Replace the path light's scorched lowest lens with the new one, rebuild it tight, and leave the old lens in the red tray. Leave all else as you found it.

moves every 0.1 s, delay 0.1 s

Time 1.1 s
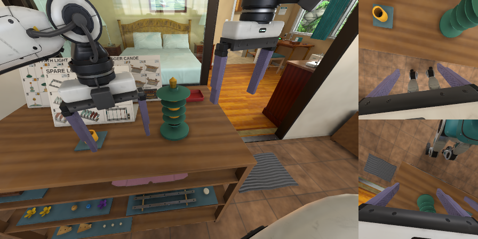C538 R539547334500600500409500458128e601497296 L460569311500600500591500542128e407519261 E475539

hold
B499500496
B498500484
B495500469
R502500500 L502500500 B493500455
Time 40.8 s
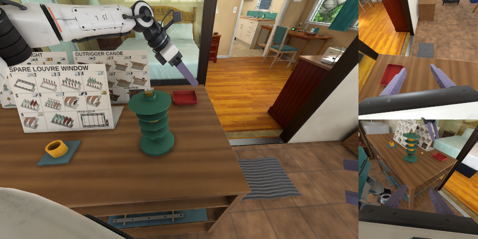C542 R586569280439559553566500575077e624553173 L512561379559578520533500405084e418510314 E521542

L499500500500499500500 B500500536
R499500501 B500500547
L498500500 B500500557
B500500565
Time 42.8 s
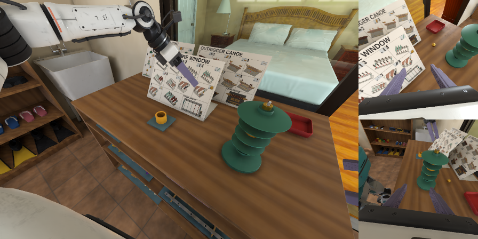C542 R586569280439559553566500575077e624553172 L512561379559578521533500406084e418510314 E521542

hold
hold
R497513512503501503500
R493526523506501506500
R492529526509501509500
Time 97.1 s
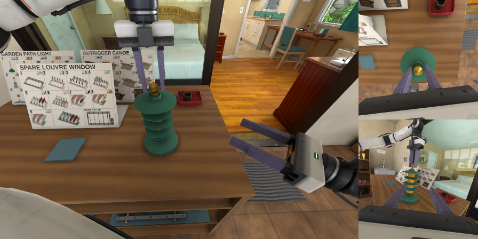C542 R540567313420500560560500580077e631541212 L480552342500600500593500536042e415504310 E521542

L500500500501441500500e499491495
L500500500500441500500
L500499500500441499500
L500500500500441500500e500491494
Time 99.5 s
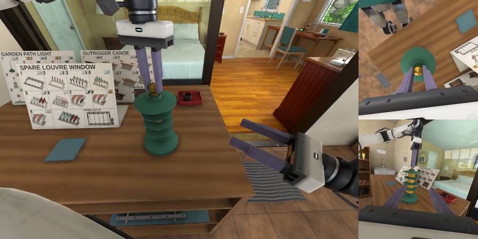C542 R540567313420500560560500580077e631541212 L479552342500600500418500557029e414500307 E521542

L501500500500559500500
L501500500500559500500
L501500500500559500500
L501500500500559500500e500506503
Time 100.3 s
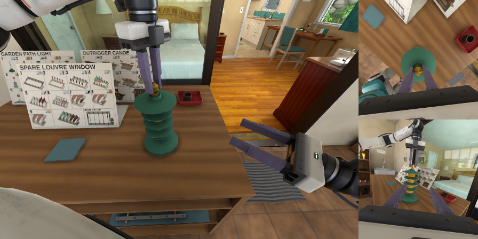C542 R540567313420500560560500580077e631541212 L479552342500600500572500569029e415507311 E521542

L501500499500559500500e500502501
L501500499500560500500e500498499
L500500499500560500500
L500500499500559500500e499504501
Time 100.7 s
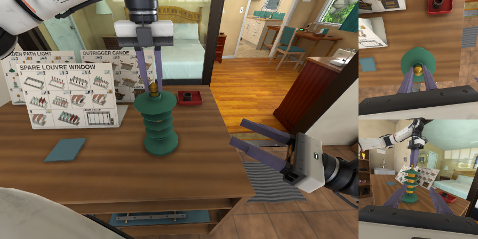C542 R540567313420500560560500580077e631541212 L480552342500600500599500487029e415508312 E521542

L500500499500555500513
L500500499500534500500
L500500499500512500500
hold
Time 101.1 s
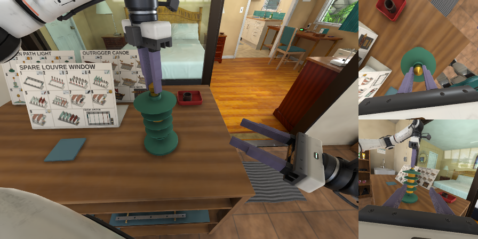C542 R540567313420500560560500580077e631541212 L480552342500600500573500431042e415509312 E521542

hold
hold
L500500500500475500500
L500500500500451500500e499493497
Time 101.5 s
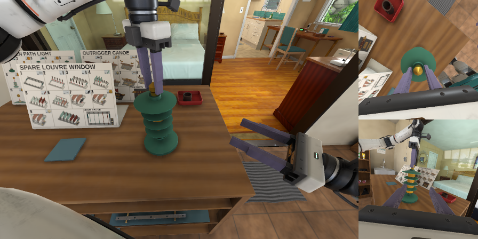C542 R540567313420500560560500580077e631541212 L479552342500600500581500442042e415509312 E521542

L500500500500442500500
L500500500500441500500
L500500500500441500500e499492495
L500500500500441499500
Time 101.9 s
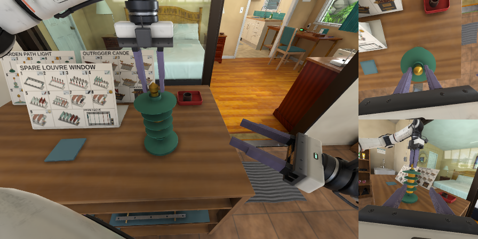C542 R540567313420500560560500580077e631541212 L479552342499600500597501526042e415505311 E521542

L500500500500441499500
L500500500500441500500e500492495
L500499500500441500500
L500499500500441500500
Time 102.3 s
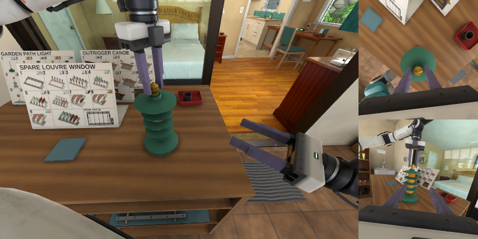C542 R540567313420500560560500580077e631541212 L479552342500600500541500591042e415502309 E521542

L500500500500441500500e500490495
L500501500500441500500
L500500499500441500500
L500500500500441500500e501490493
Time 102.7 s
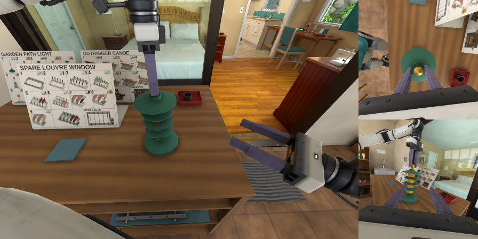C542 R540567313420500560560500580077e631541212 L479553342500600500455500589042e415499307 E521542

L500500500500441500500
L500499500501441500500
L500500500501442500500
L500500500500442500500e503488492
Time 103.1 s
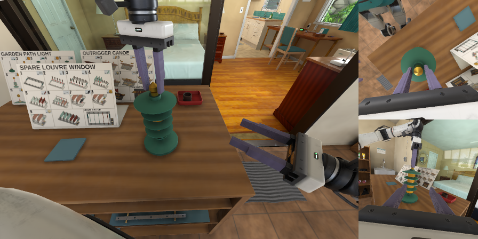C542 R540567313420500560560500580077e631541212 L479552342500600500402500522042e415494304 E521542

L500500500500441500500
L500499501500441500500
L500500500500441500500e501496498
L500500500500449500476
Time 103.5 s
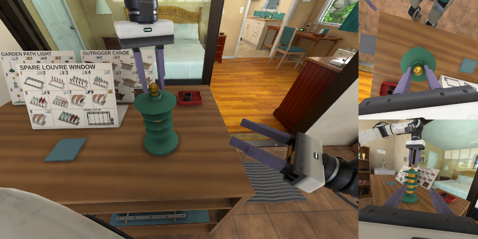C542 R540567313420500560560500580077e631541212 L480552342500600500422500438042e417490301 E521542

L500501500500490500500e498506504
L500500500500534500500
L500501500500555500500
L500500500500560500500
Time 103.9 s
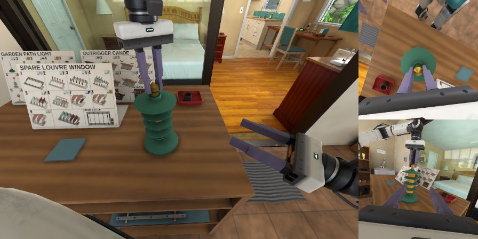C542 R540567313420500560560500580077e631541212 L480552342500600500408500461029e416494304 E521542

L500500500500560500500e498509506
L500500500500559500500
L500500500500559500500
L500500500500559500500
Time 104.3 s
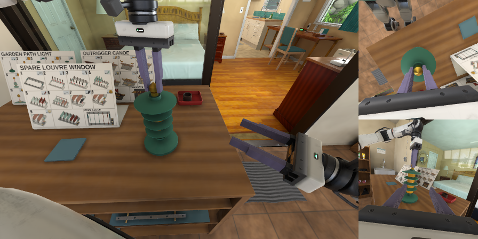C542 R540567313420500560560500580077e631541212 L479552342500600500412500547029e415499306 E521542

L501500500500559500500e500508504
L501500500500559500500
L501500500500559500500
L501500500500559500500e500507505
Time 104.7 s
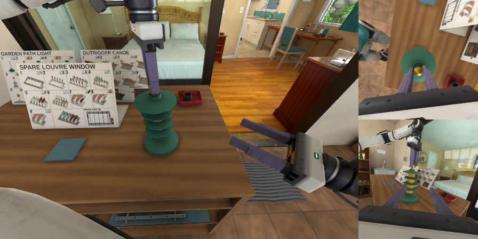C542 R540567313420500560560500580077e631541212 L479552342500600500481500598029e415502309 E521542

L501500500500559500500
L501500499500559500500
L501500499500559500500e500507503
L501500499500560500500
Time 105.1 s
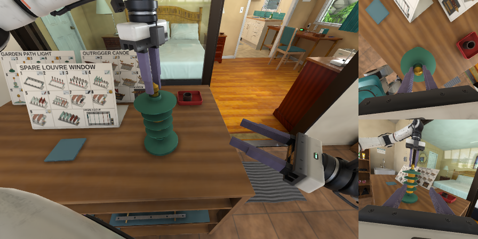C542 R540567313420500560560500580077e631541212 L479552342500600500564500577029e415506310 E521542

L501500499500560500500
L501500499500559500500e501505503
L501500499500559500500e499497498
L500500498500559500500
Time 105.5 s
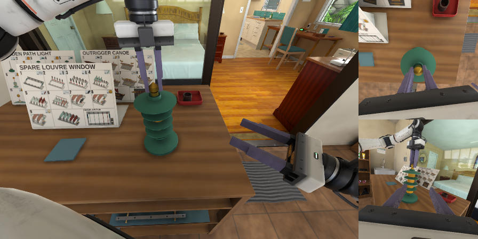C542 R540567313420500560560500580077e631541212 L479552342500600500600500499029e415507311 E521542

L500500498500559500500e500503501
L500500498500555500513
L500500499500535500500
hold
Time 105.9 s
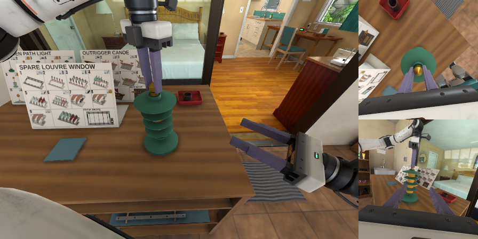C542 R540567313420500560560500580077e631541212 L480552342500600500573500432041e415509312 E521542

hold
hold
hold
L500500499500475500500
L500500499500451500500e499493497
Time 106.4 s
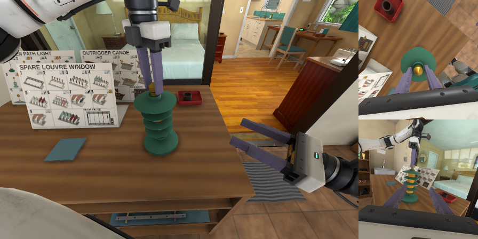C542 R540567313420500560560500580077e631541212 L480552342500600500581500442042e415509312 E521542

L500500500500442500500
L500500500500441500500
L500500500500441500500e500492496
L500500500500441500500
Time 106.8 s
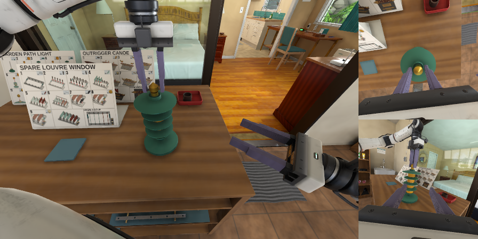C542 R540567313420500560560500580077e631541212 L480553342500600500597500526042e415506311 E521542

L500500500500441499500
L500500500500441499500e499491495
L500500500500441500500
L500499500500441500500
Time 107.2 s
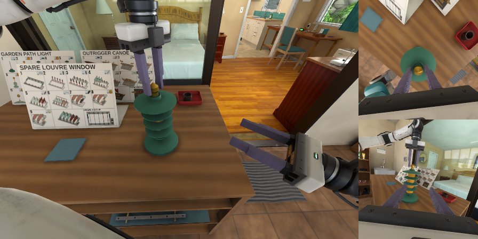C542 R540567313420500560560500580077e631541212 L479553342500600500541500591042e415502309 E521542

L500500500500441500500e500491494
L500500500500441500500
L500500500500441500500
L500500500500441500500e500490493
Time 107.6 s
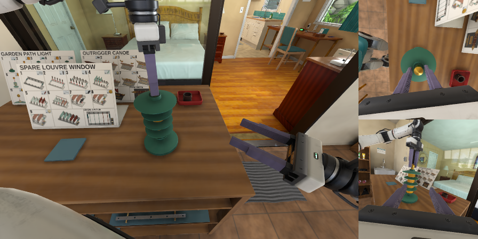C542 R540567313420500560560500580077e631541212 L480552342500600500455500589042e415498307 E521542

L500500500500441500500
L500499500501441500500
L500500500501442500500
L500500500500442500500e503488492
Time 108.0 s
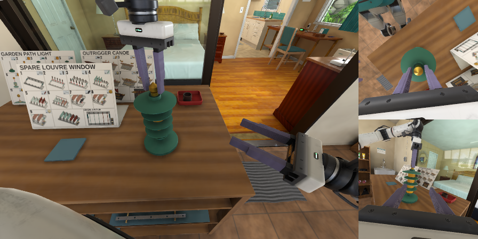C542 R540567313420500560560500580077e631541212 L479552342500600500402500522042e415494304 E521542

L500500500500441500500
L500499501500441500500e502493495
L500500500500441500500
L500500500500449500476e500499499
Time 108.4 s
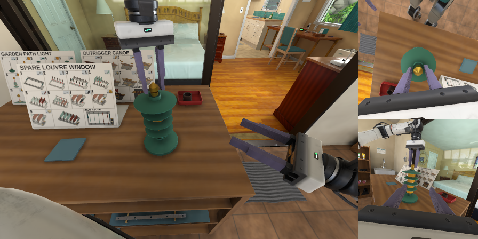C542 R540567313420500560560500580077e631541212 L480552342500600500422500438042e417490301 E521542

L500500500500490500500
L500501500500534500500
L500501500500555500500
L500500500500559500500
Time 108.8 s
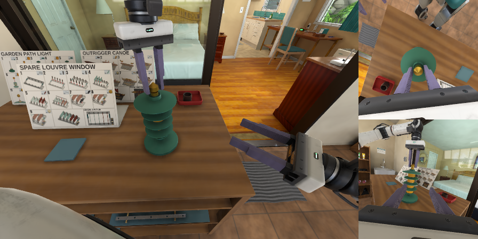C542 R540567313420500560560500580077e631541212 L480552342500600500408500461029e416494304 E521542

L500500500500559500500
L500500500500559500500e499508505
L500500500500559500500
L500500500500559500500
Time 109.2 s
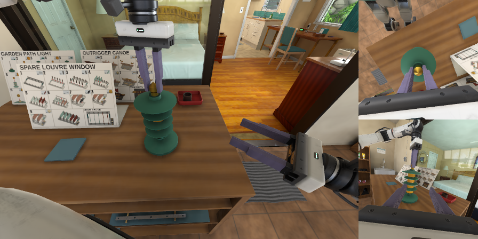C542 R540567313420500560560500580077e631541212 L479552342500600500412500547029e415498306 E521542

L500500500500559500500
L501500500500559500500e500506504
L501500500500559500500
L501500500500559500500
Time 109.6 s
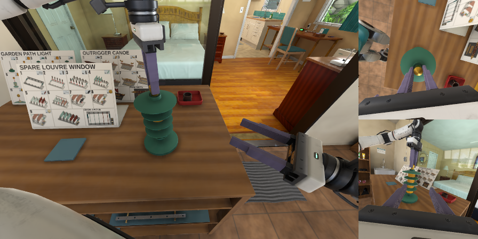C542 R540567313420500560560500580077e631541212 L479553342500600500481500598029e415502309 E521542

L501500499500559500500
L501500499500559500500e501506504
L501500499500560500500
L501500499500560500500
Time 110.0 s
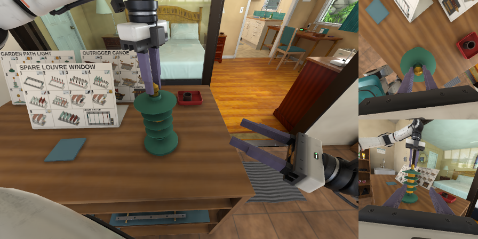C542 R540567313420500560560500580077e631541212 L479553342500600500564500577029e415506310 E521542

L501500499500559500500
L501500499500559500500e500505502
L501500499500559500500e500498499
L500500499500559500500e500497499
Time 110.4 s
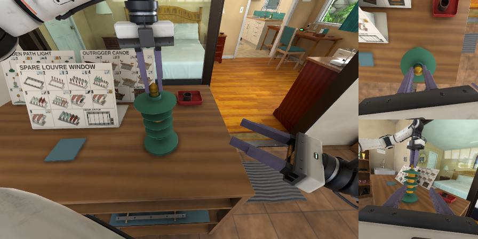C542 R540567313420500560560500580077e631541212 L479553342500600500600500499029e415508311 E521542

L500500499500559500500
L500500499500555500513
L500499499500535500500
hold
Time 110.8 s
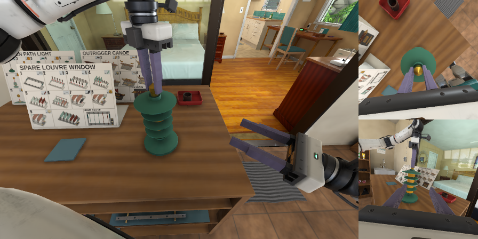C542 R540567313420500560560500580077e631541212 L480553342500600500573500432029e415510312 E521542

L500499499500502500500
hold
hold
L500501500
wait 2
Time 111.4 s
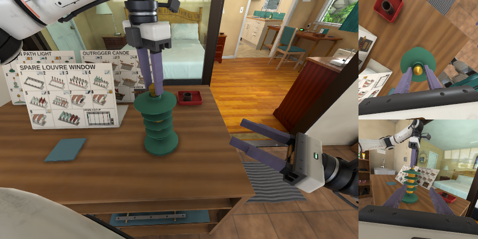C542 R540567313420500560560500580077e631541212 L480553342500600500572500431042e415510313 E521542

hold
L500500500500475500500e500494497
L500500500500450500500
L500499500500442500500
L500500500500442500500e499492496
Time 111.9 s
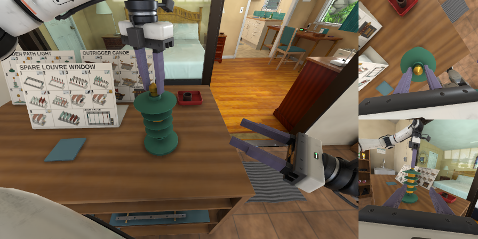C542 R540567313420500560560500580077e631541212 L480552342500600500596500471042e415507311 E521542

L500500500500441500500
L500500500500441500500
L500500500500441499500e499492495
L500500500500441499500
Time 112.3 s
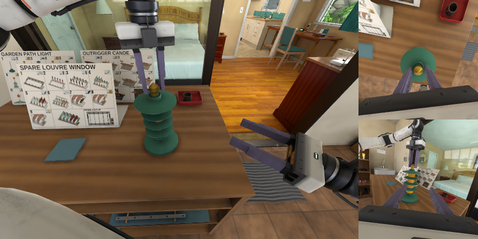C542 R540567313420500560560500580077e631541212 L480553342499600500583500556042e415504310 E521542

L500499500500441500500
L500500500500441500500e501490495
L500500500500441500500
L500500500500441500500
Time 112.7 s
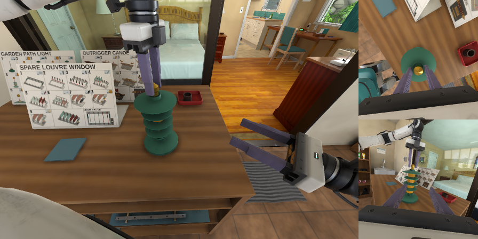C542 R540567313420500560560500580077e631541212 L479553342500600500509500600042e415500307 E521542

L500500500500441500500
L500500500500441500500e501489493
L500500500500441500500
L500499500501441500500
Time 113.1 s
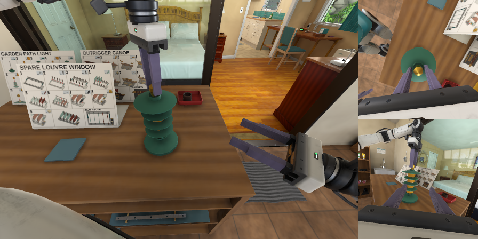C542 R540567313420500560560500580077e631541212 L479553342500600499428500570042e415496305 E521542

L500500500501441500500
L500500500500441500500e503488492
L500500500500441500500
L500499500500441500500
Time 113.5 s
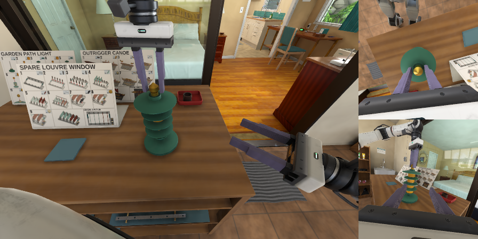C542 R540567313420500560560500580077e631541212 L479553342500600500401500488042e416491302 E521542

L500500500500442500500e501496497
L500500500500450500476e499504503
L500500500500490500500
L500500500500534500500
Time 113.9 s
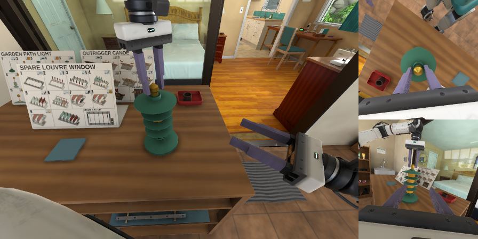C542 R540567313420500560560500580077e631541212 L480552342500600500435500424040e416492302 E521542

L500500500500555500500
L500500500500559500500
L500500500500559500500
L500500500500559500500
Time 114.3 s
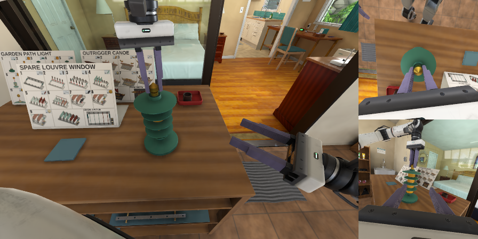C542 R540567313420500560560500580077e631541212 L480552342500600500400500493029e415497306 E521542

L500500500500559500500e499507505
L500500500500560500500
L500500500500560500500
L501500500500559500500
